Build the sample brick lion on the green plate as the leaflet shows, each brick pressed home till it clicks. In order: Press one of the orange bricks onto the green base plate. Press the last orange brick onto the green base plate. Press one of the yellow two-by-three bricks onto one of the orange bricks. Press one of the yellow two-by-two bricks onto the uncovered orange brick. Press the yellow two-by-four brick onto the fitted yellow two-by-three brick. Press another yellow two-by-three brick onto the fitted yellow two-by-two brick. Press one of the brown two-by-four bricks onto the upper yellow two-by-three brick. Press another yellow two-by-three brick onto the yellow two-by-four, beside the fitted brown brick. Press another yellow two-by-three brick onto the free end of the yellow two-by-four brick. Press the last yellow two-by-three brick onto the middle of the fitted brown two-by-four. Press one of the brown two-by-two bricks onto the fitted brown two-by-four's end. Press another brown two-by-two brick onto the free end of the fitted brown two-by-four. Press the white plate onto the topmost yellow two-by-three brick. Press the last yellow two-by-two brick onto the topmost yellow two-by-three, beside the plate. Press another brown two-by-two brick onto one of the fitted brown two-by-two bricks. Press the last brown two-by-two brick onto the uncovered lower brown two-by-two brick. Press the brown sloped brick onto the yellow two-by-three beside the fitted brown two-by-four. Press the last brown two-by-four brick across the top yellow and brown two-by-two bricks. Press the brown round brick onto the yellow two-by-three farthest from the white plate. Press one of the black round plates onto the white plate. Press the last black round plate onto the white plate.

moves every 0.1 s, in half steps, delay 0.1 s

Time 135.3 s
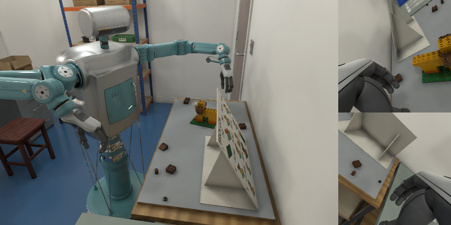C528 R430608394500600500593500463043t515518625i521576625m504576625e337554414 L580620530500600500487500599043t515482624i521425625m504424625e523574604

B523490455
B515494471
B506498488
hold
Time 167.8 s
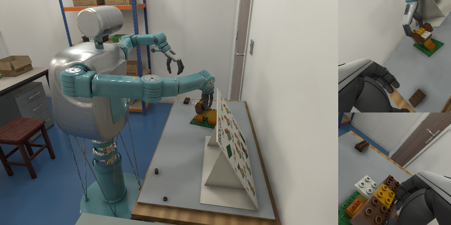C528 R547635523499600502543499590026t514525624i521565625m504566625e481582460 L507610595500600500410500543043t515482624i521424625m504424625e431569653

L545564490500492500500
R498502501t502518496i499490498m501494498 L550574486500490500500
R498500501t501506499i500497499m500498499 L552582486500488500500
Rt500499500i500500499m500501500 L551584488501488497500
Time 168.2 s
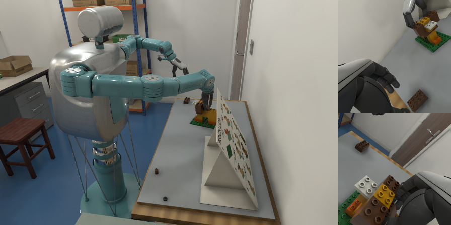C528 R547635523499600501543499590027t514524624i521566625m504566626e481582459 L518626592499600500407499537043t515482624i521424625m504424625e442571651

R500498500t500499500i500501500 L543576491501488497500
R499492498t500498500i500501500m500501500 L533568492499490498500
R496472493t500498500i500502500m500502500 L521556493499494498500
R493448483500504500500t500498500m500502500 L511546496
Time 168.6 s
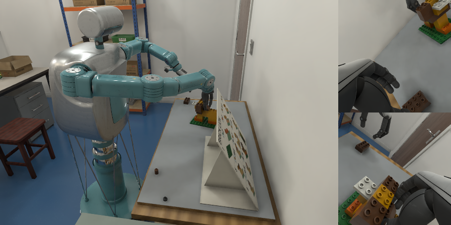C528 R547633522499600502543499590031t514522624i521569625m504568626e481580458 L525640591500600500405500531043t515482624i521424625m504424625e452576649

R485434461500510500500t500494500i500508500m500508500 L504526499
R479430440500518500500t501496500i500507500
R473428421500522500500e482446397 L500500500500498500500
R468428412500524500500e471442396
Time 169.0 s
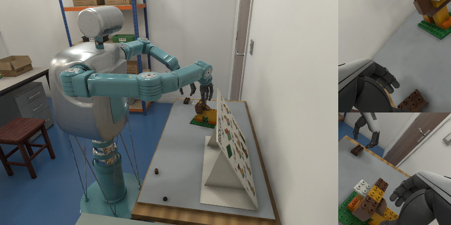C528 R543618510500600501553499585043t515518624i521576625m504575626e479571440 L526644590500600500405500530043t515482624i521424625m504424625e453577649

R465428408501524502500e462448401
R464430406499524503500e457456411
R464430406499524503500e451456419
R465428408500524500500e447458426
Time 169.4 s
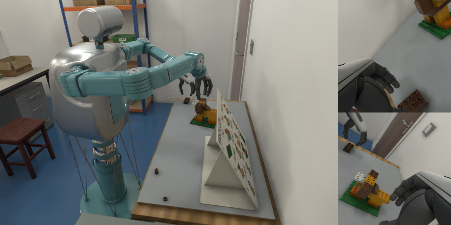C528 R534601488500600501570499572043t515518624i521576625m504576626e470561420 L526644590500600500405500530043t515482624i521424625m504424625e453577649

R464428406500524500500e442464430
R464430406498524501500e443466440
R462436405499524503500e436470445
R457442404501522502500
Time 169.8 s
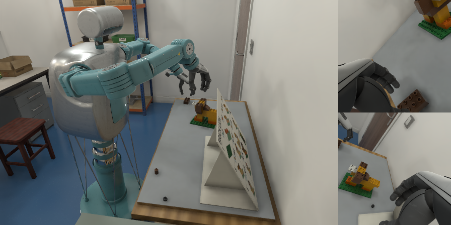C528 R526586468500600501581499558043t515518624i521576625m504576626e457553406 L526644591500600500405500530043t515482624i521424625m504424625e453577648

R444466402500522500500
R432488404498524501500
R424516411498524501500
R420534418498524501500
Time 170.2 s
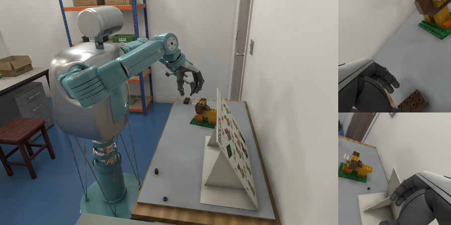C528 R511586448501600501590499543043t515518624i521576625m504576626e439555393 L526644590500600500405500530043t515482624i521424625m504424625e453577649

R419546423499524503500
R418550425501524502500
R418550425501524502500
R418548425499524503500
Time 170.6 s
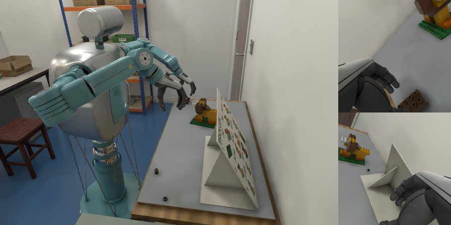C528 R496595434501600501596499528043t515518624i521576625m504576626e416564384 L526644590500600500405500530043t515482624i521424625m504424625e453577649

R421546430498524501500
R427544435498522501500
R436538443499518503500
R446532450501514502500
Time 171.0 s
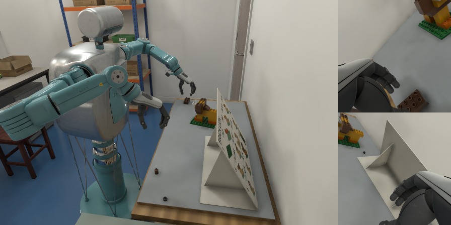C528 R478605419500600500599500511043t515518624i521576625m504576626e393572384 L525644590500600500405500530043t515482624i521424625m504424625e453577649

R456526461500510500500e436528516 Le500498500
R468520470
R482512483
hold
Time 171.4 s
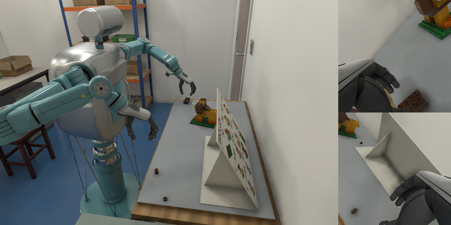C528 R472608413501600500600499508043t515518624i521576625m504576626e382577387 L525644590500600500405500530043t515482624i521424625m504424625e453576648

hold
hold
L500516500
L501532497500502500500
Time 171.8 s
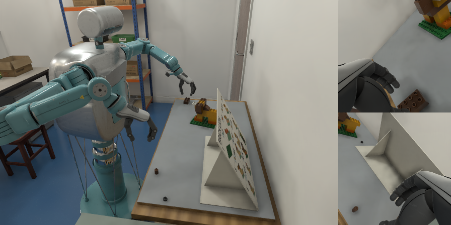C528 R472608413500600500600500508043t515518624i521576625m504576626e382577387 L526645590500600500405500530043t515482624i521424625m504424625e453577648

L501540497
L500538500
L500530500
L498524501t500497500i500503500m500502500
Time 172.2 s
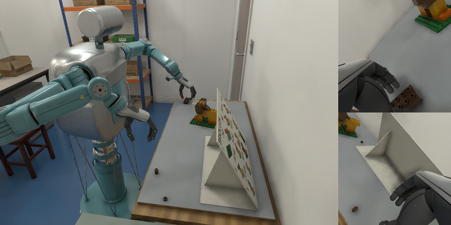C528 R473608414500600500600500508043t515518624i521576625m504576626e382577387 L526653590500600500405500531043t515482624i521424625m504424625e455579647

L500516500t500495500i500505500m500505500
L500510500i500505500
Lt500496500i500505500m500505500
Lt500497500i500505500m500505500
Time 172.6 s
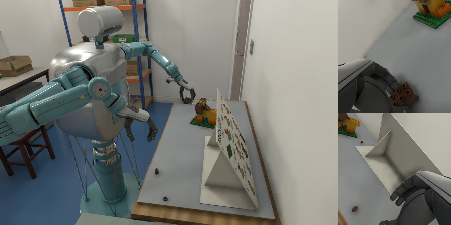C528 R473608414500600500600500508043t515518624i521576625m504576626e382577387 L526655590500600500405500531033t515478624i521430625m504429625e456580647

Lt500497500i500505500m500505500
L502496499t500497500i500505500m500505500
L502476493t500496499i500503499m500501499
L503454484t501484496i499510497m501504498
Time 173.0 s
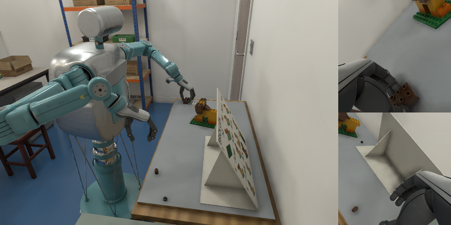C528 R473608414500600500600500508043t515518624i521576625m504576626e382577387 L526653590500600500405500531029t515477624i521434626m504433625e456579647

L507442462500502500500t503473491i499516494m501507497
L515440441500506500500t503470490i499519494m500509497
L519442421500506500500i499520493m500510497
L520442410500506500500e568502464
